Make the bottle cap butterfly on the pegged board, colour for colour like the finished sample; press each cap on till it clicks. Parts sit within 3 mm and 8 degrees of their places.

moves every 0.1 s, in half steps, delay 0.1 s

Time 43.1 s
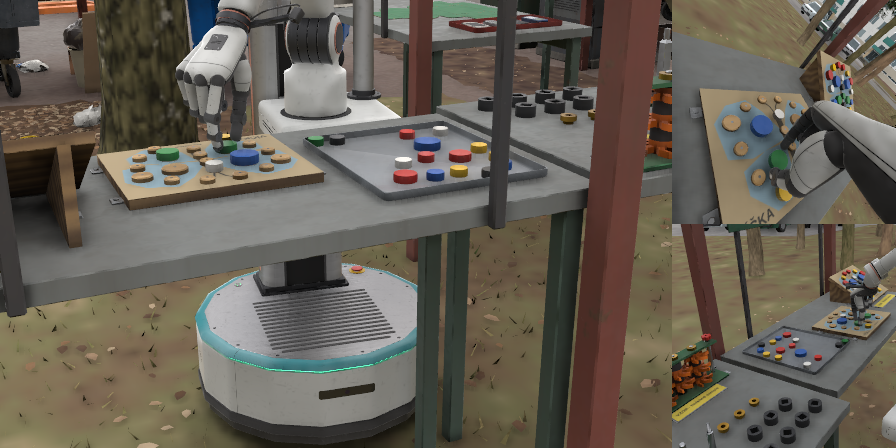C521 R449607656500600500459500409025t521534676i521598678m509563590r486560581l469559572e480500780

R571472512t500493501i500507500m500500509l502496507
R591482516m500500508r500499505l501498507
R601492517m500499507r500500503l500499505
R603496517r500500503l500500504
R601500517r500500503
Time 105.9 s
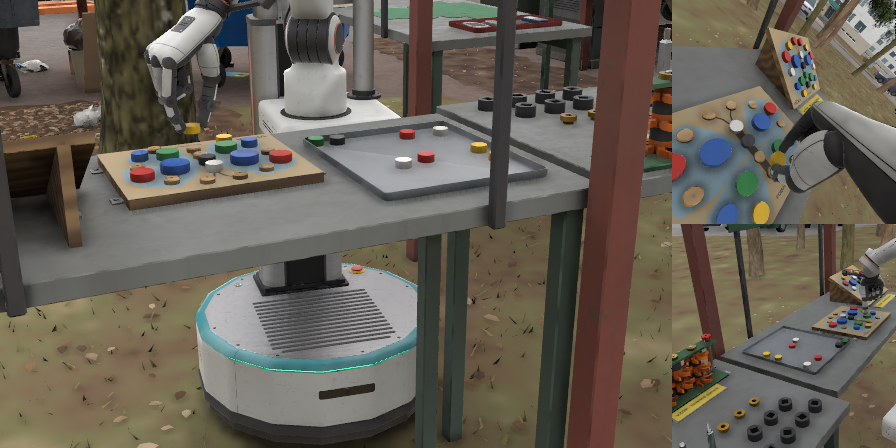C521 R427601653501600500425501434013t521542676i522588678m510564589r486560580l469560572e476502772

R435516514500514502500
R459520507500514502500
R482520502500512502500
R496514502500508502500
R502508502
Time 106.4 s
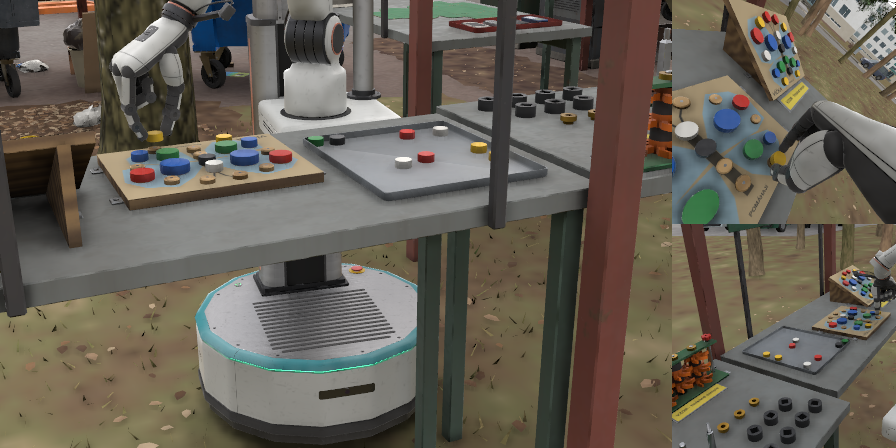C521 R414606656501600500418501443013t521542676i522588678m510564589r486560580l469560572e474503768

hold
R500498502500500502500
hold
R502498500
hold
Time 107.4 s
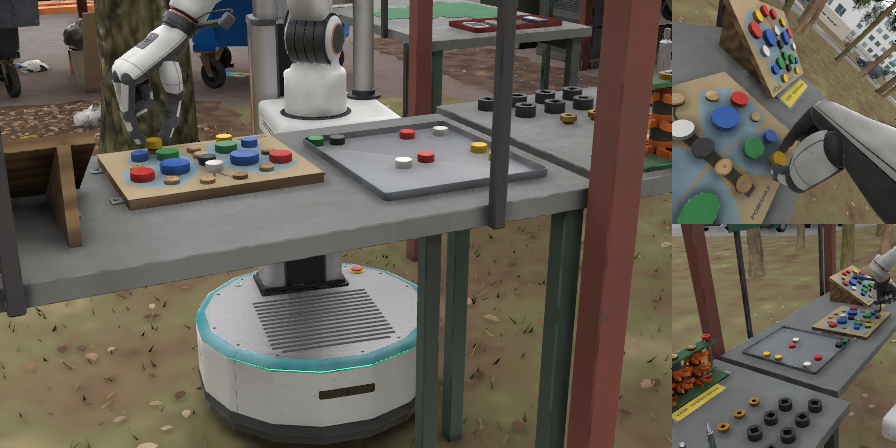C521 R414609656500600500417500444013t521542676i522588678m510564589r486560580l469560572e473503767

R500508502t500499500i500501500r500499500
Rt500499500r500499500
R500498502t500498500i500502500
R502488502500498500500t500498500i500503500
R506478503500496500500t500496500i500504500
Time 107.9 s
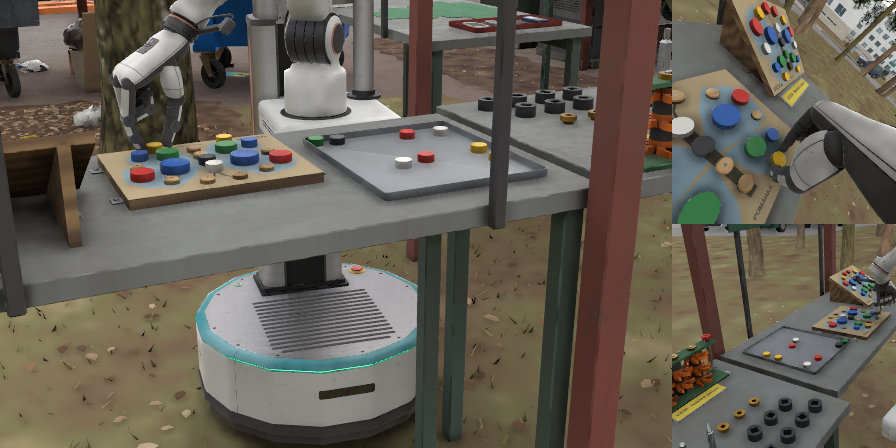C521 R414610656500600500418500443017t521539677i522590678m510564589r486560580l469560572e473503767

R523468508500494500500t500498500i500504500m500500503r500499502l500499502
R545464514500492500500t500501500m500498509r500498509l501497507
R574470522500492500500m500499506l501498505
R598482528500492500500t500501500m499499509r500499505l501498507
R606492531500492500500m499501505r500500503l501499506
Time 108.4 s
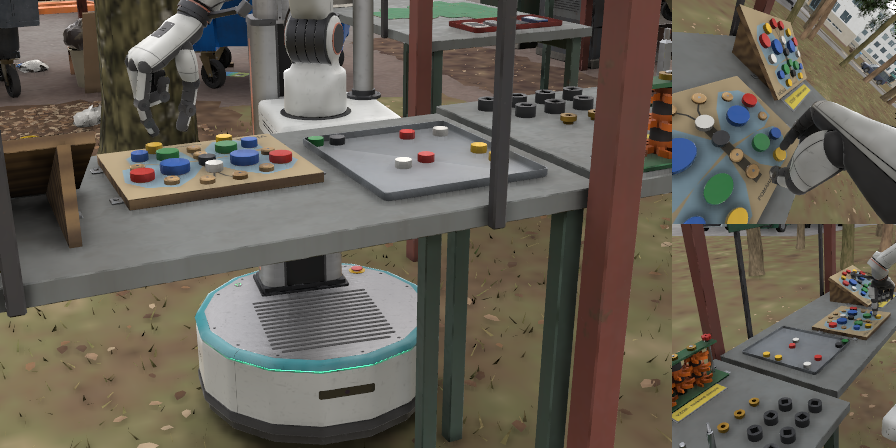C521 R426602659500600500421499438019t521538677i522595678m510563596r486558588l469557578e479500777

R606498533502492498500m499501505r500500503l501499506
R606500533502492498500m500500503l500500503
R606500531502492498500r499500503
R606500531502492496500m500500502
R604500531502492496500m500500502l501500500
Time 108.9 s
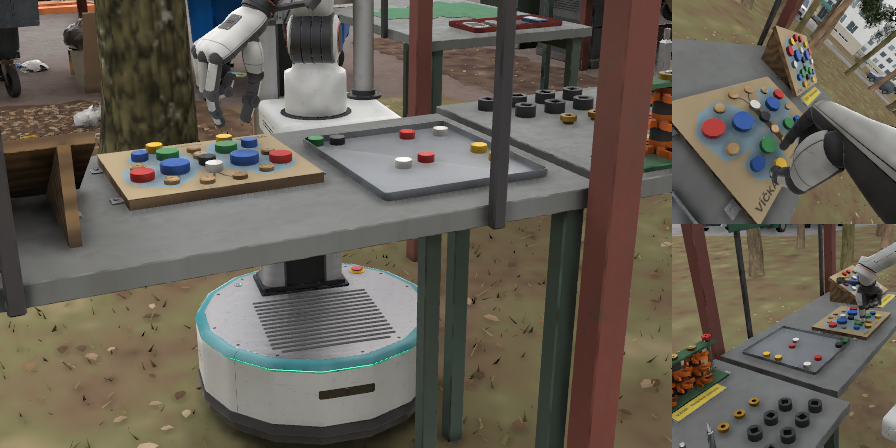C521 R456602668499600499426499433019t521538677i522595678m509562603r486558592l469556584e484498791

R606500531500492496500r500500501
R608502531500492498500
R604504531502492498500
R604506529502490496500
R588512526502490496500
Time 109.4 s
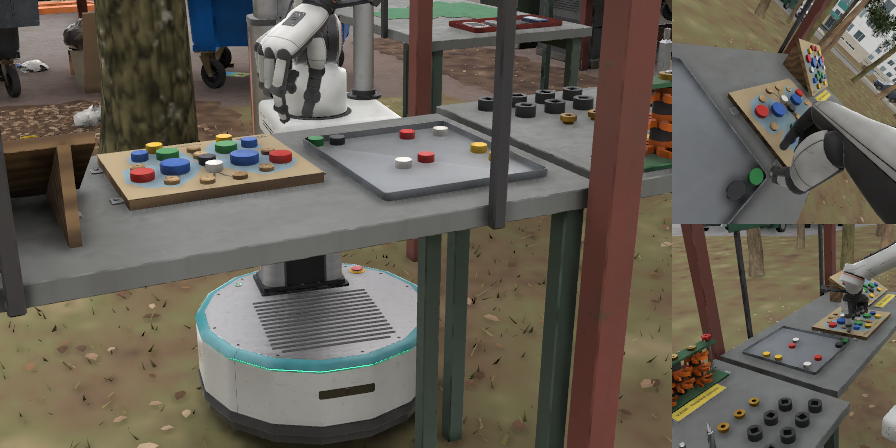C521 R484602676498600499431498427019t521538677i522595678m509562605r486557593l470556584e483498798

R569518520502492496500
R541520512502492496500
R518522506502492498500
R506516503502494498500
R500508500
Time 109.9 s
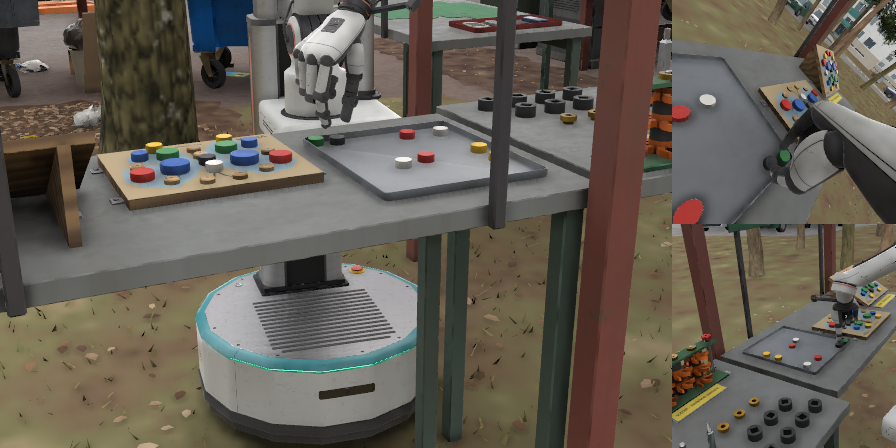C521 R497607680499600500437499422019t521538677i522595678m509562605r486557593l470556584e483498797

R498502500500498498500
hold
hold
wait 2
R502500500
hold
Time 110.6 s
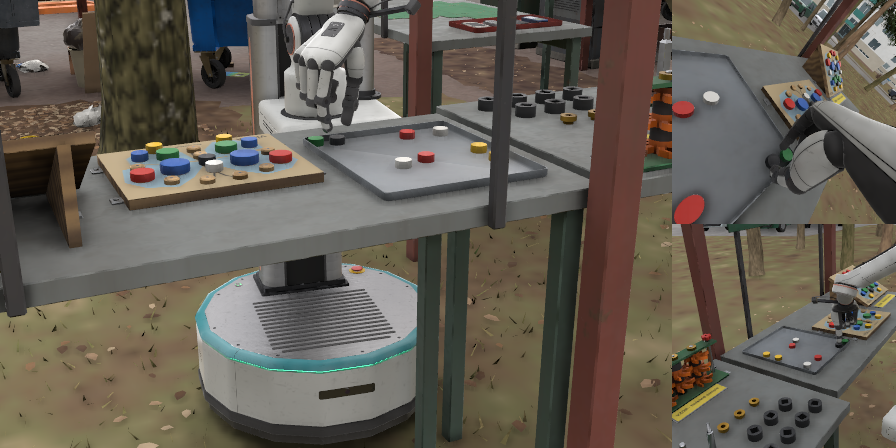C521 R497608680500600500438500422019t521538677i522595678m509562605r486557593l470556584e483498797

hold
hold
R502510500
R506522501
R504526500
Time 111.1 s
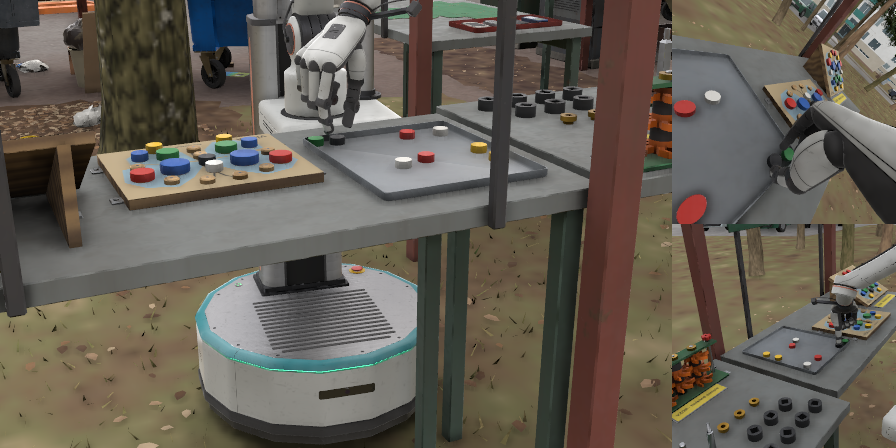C521 R499610680500600500438500422019t521538677i522595678m509562605r486557593l470556584e484498795

R500522500t500503500i499496500
R500516500t500505500i500494500
R500508500t500505500i500494500
Rt500504500i501493500
R498500502t500501499i500497499
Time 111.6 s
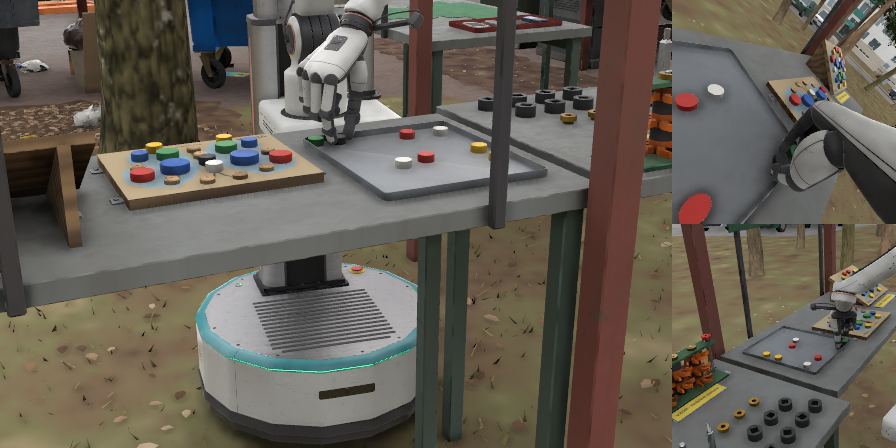C521 R499614680500600500438500422012t521543677i522590679m509562605r486557593l470556584e484498793

Rt500504499i500494498m500499498r500500498l500500498
Rt501507498i501494498m500500495r500500496l501500496
Ri501494498r500500496
R500496500t501508498m500500495r500500496l501501496
R500484500500502500500i500493498m500500496r500501496l501501496
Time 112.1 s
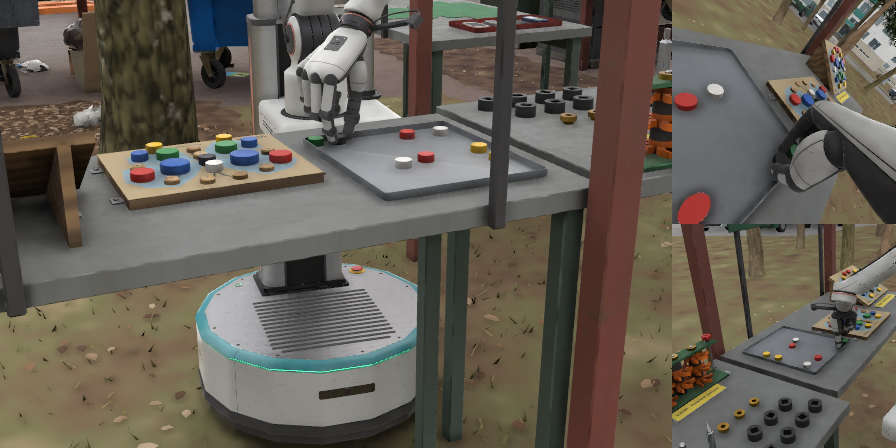C521 R499614680500600500438500422011t522543676i522588678m509563600r486557589l470556580e484498793

R496468500500506500500m500500496r500501496
R484450497500510500500m500500496r500501496l500501497
R467440489500512500500m500500496r500501496l500501497
R438450479500514500500m500500496r500501496l500501497
R414470471502514500500m500500496l500501497
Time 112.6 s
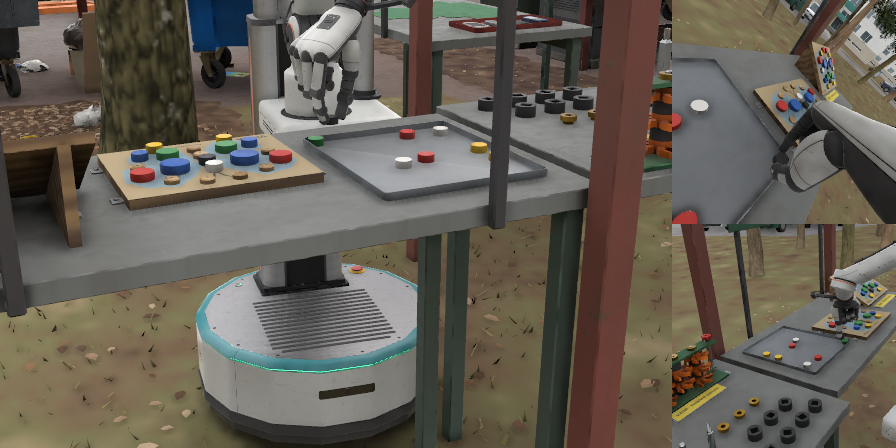C521 R491602677500600499431500428011t522543676i522588678m509563593r486559582l470558575e483498796

R403486466502514500500m500501496r499502498
R399494465500514502500
R397500465498514502500
R398500467498514502500r500501499l500501499
R397500465498514504500
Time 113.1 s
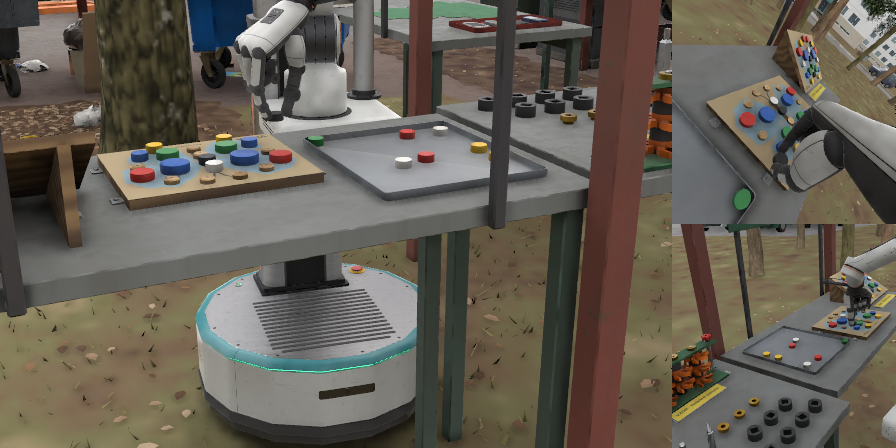C521 R464600667501600501422502438012t522543676i522588678m510564589r486560580l469559573e484499788

R399500465498516504500
R399502465500516502500
R402506468500514502500
R416514473498514504500
R436520478498514504500
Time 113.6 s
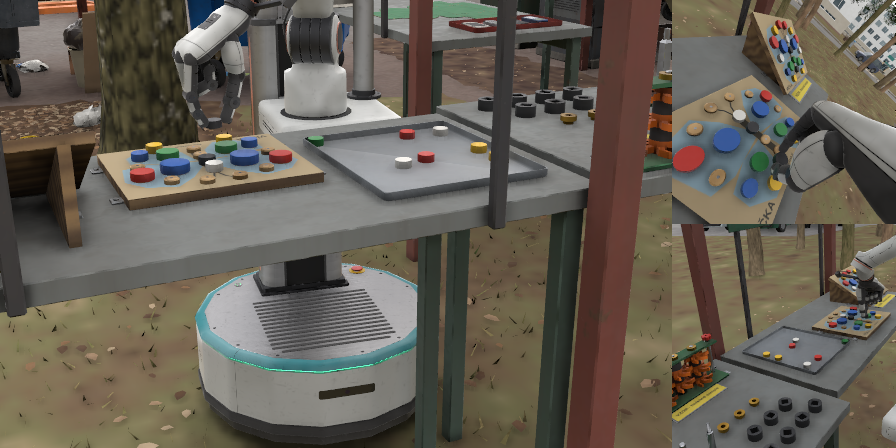C521 R437601658501600501414502449012t522543676i522588678m510564589r486561580l469560572e480501775

R463524487498514504500
R484524495498512504500
R498516500498508502500
R502508500
R502502500500500502500
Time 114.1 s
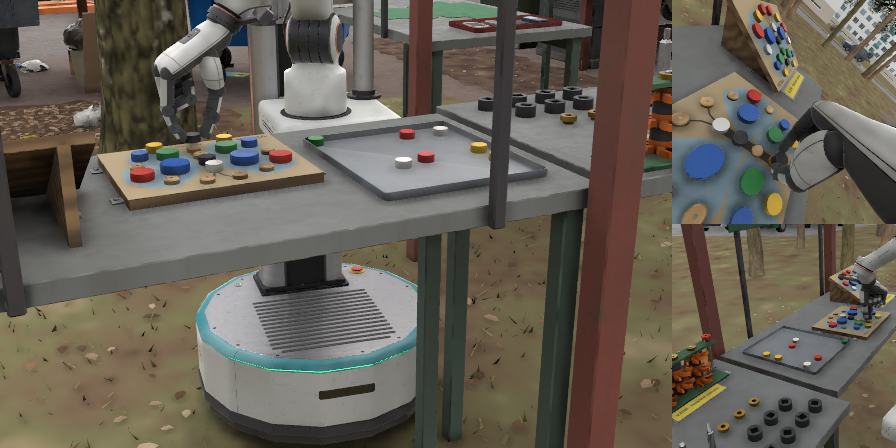C521 R432606656501600500410501457012t522543676i522588678m510564589r486561580l469560572e479502769

R502500502500500502500
hold
hold
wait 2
R500502498
R501506494
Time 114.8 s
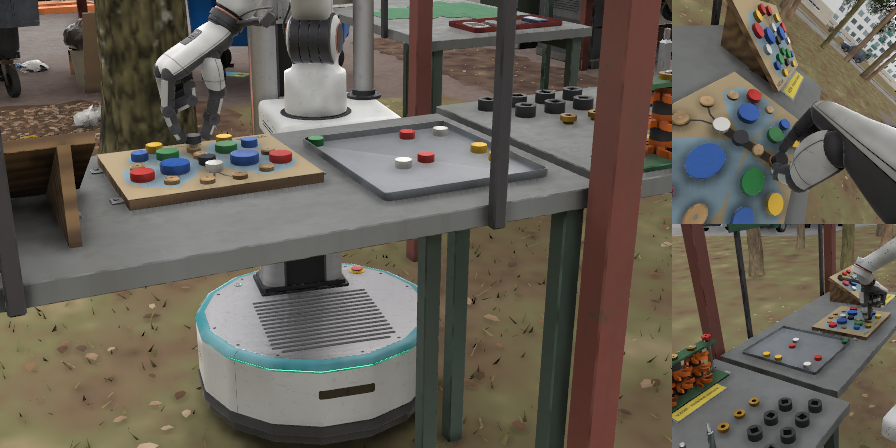C521 R432607656500600500410500457012t522543676i522588678m510564589r486561580l469560572e479502769

R501512494
R500512498t500506499i501494499
R500512502t500502500i500498500
R500508502t500499500i500501500
Rt500499500
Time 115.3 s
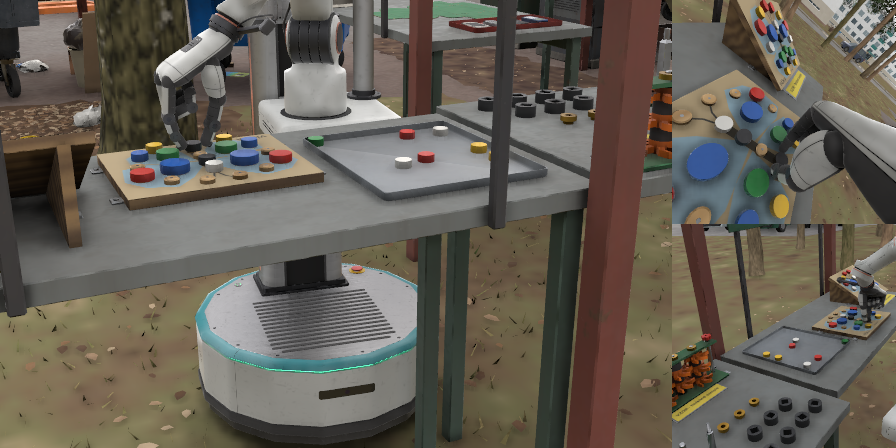C521 R432610655500600500410500457013t521542677i522589678m510564589r486561580l469560572e479503767

R500498502t500498500i500502500
R500488502500498500500i500503500
R506476503500494500500t501497500i500503500
R524468498500488500500t500498500i499504500m500498504r500499502l501498503
R547466494500484500500t500499500i500502500m500499506r500495505l500498505
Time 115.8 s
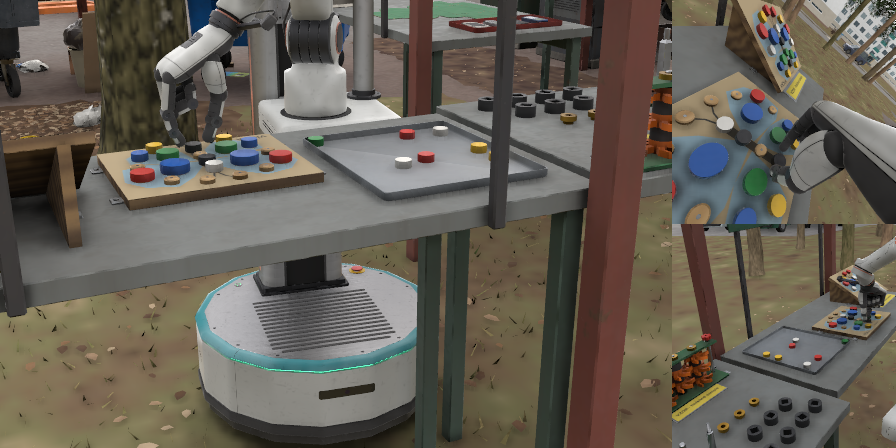C521 R435606655500600500412500452018t522539677i521593678m509563590r486560580l469559573e479502769

R573472490500482500500t500498500i500503500m500496508r500498508l501497508
R596482486500480500500m499500509r500499505l500499505
R604492485500480498500m499500507r500500503l500501504
R604496485500480498500m500502505r500500503l501500502
R606500485500480498500m500500503r500500503l501500502
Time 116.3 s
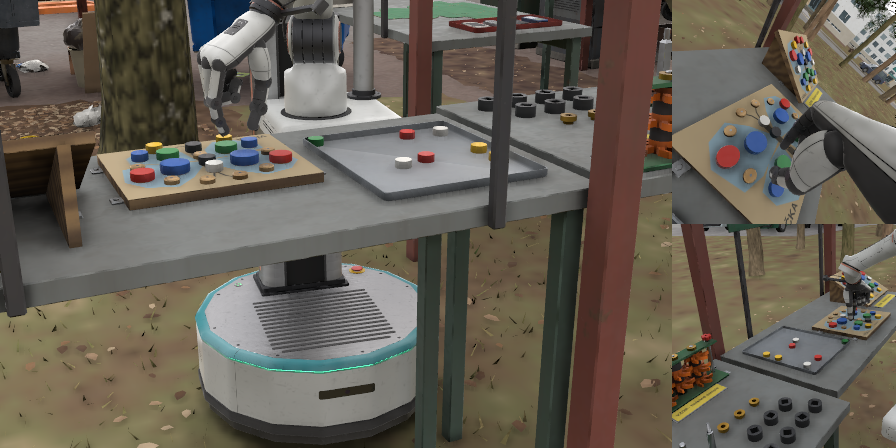C521 R460602651499600500422499437021t521537677i522597678m509561602r486557589l469557581e484501773

R606500485500480498500m500500503r500500503l501500502
R604500485500480498500m500500503r500500503l500499502
R602500487500480498500m500501502r500500503
R604500485500480496500
R604498485500480496500l501499501
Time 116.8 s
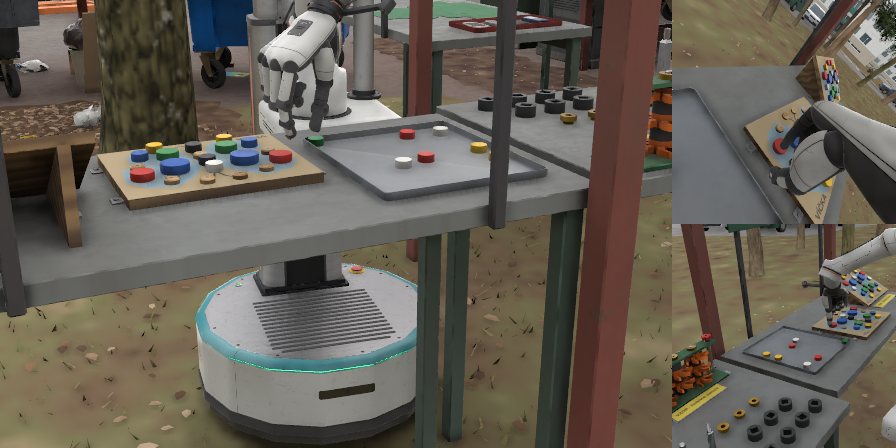C521 R489602647499600500436500423021t521537677i522597678m509562605r486557593l469556584e489502770

R604498485500480498500
R604500485498480498500
R606502485498480498500
R600506484500480498500
R585510487500480498500
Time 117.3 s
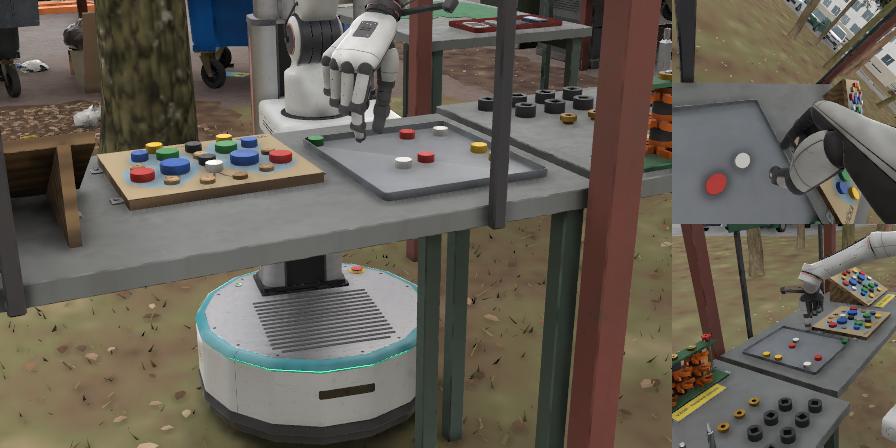C521 R518603642499600500451500413021t521537677i522597678m509562605r486557594l470555585e495504765

R565514492500482496500
R539518495498484496500
R518518498498488498500
R502514500498494498500
R498506500500496498500
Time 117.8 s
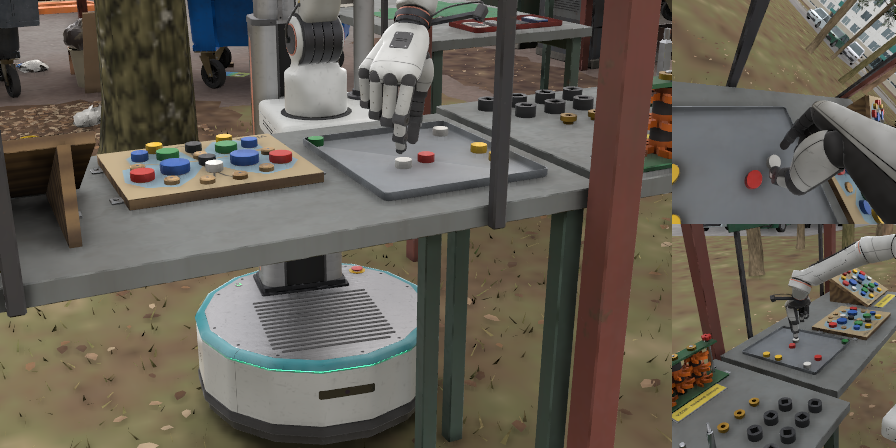C521 R528607640499600500463500407021t522537677i522597678m509562605r486557594l470555585e498506762

R496502502500498498500
hold
R498498502
hold
hold
hold
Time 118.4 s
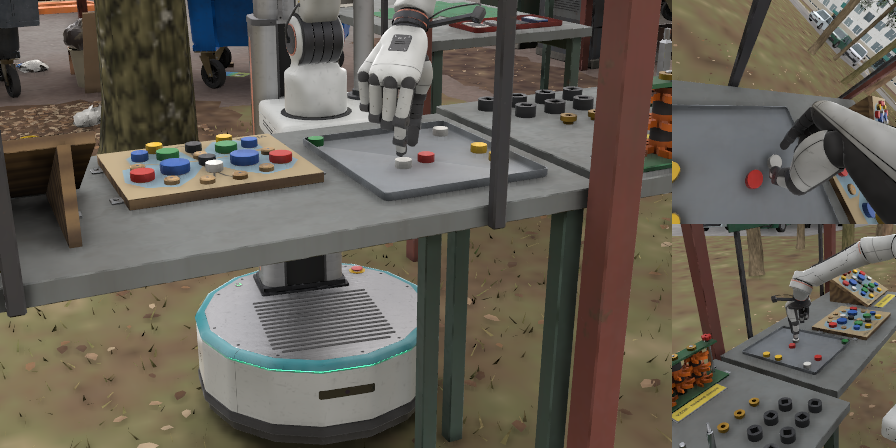C521 R528608640500600500464500407021t522537677i522597678m509562605r486557594l470555585e498506762

hold
R498498504
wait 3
R496508502
R496520504
R496526504
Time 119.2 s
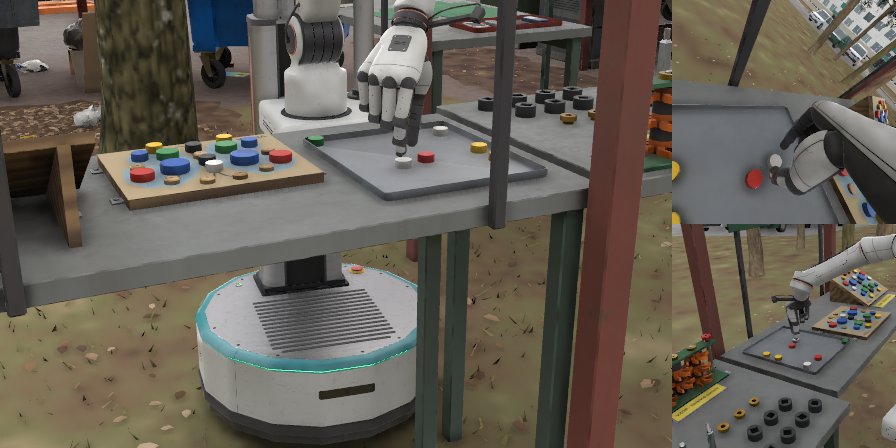C521 R528609641500600500464500407021t522537677i522597678m509562605r486557594l470555585e498506762

R498522502t500503500i500496500
R498514502t500505500i500494500
R498508502i500494500
Rt500504500i500494500
Rt499504500i500493500
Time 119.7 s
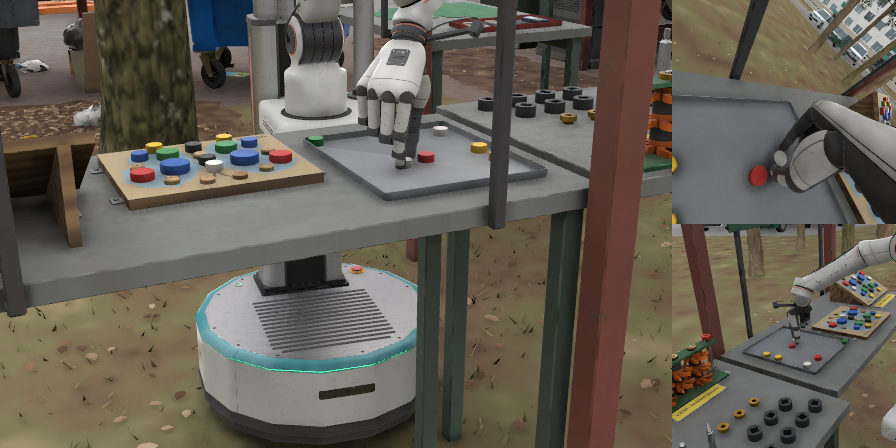C521 R527614641500600500464500407014t522541677i522591679m509562605r486557594l470555585e498506760

Rt499500500i500497499
Rt500504499i500495498m500500498r500500499l500500499
Rt501508497i501493497m500499495r500500496l501500496
R500496502i501494498m500499495l501501496
R500482502500502500500t501509498i501493498m500500495r500500496l501501496
